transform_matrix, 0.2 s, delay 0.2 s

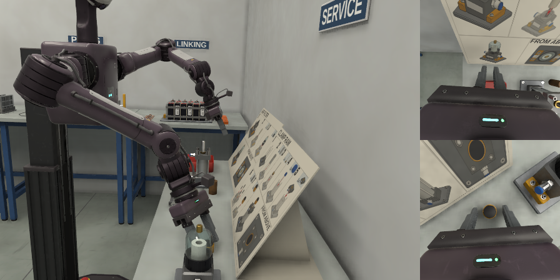R 495 -470 22, 44 -26 -86, -51 -86 0, 56. L 562 200 165, 45 -2 -89, -5 -100 0, 15. Base. Camera 485 -1217 462, 1 97 -23, 100 0 4
right matrix: 0.741 -0.506 0.442 0.495 -0.435 -0.863 -0.257 -0.470 0.511 -0.002 -0.860 0.022; gripper: 0.056
left matrix: 0.891 -0.053 0.452 0.562 -0.049 -0.999 -0.020 0.200 0.452 -0.004 -0.892 0.165; gripper: 0.015
base: 0.000 0.000 0.000

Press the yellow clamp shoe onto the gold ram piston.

right matrix: 0.738 -0.506 0.446 0.495 -0.434 -0.862 -0.260 -0.470 0.516 -0.001 -0.856 0.021; gripper: 0.012
left matrix: 0.891 -0.053 0.451 0.562 -0.049 -0.999 -0.020 0.200 0.452 -0.004 -0.892 0.165
